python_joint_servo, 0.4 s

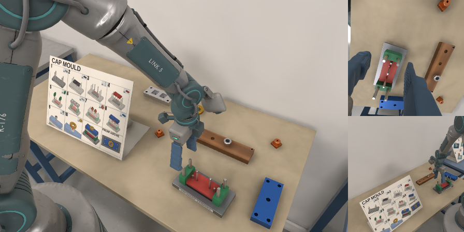R joints 8 24 122 5 28 64, 496 -59 139, 10 2 -99, 97 24 11, 71. Torso joints 246. Base. Camera 154 -426 758, 45 57 -69, 75 -66 -6
arm.servo_j([0.146, 0.421, 2.133, 0.083, 0.489, 1.110])
arm.gripper.move(0.071)
torso.move(0.246)
base.move(0.000, 0.000, 0.000)

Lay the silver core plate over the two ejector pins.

arm.servo_j([0.075, 0.423, 2.086, 0.111, 0.544, 0.873])
arm.gripper.move(0.075)
